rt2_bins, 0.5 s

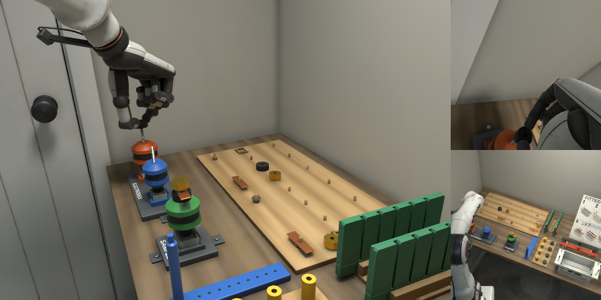R 568 53 985, 1 -1 -100, 94 35 1, 10, tips 25 44 154, 25 87 157, 9 64 89, -15 61 79, -32 59 72. Camera 155 -610 1228, 65 66 -38, 69 -72 -5

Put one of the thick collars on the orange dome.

0 128 128 126 128 128 128 255 128 128 128 128 128 128 128 128 128 128 128 128 128 128 128
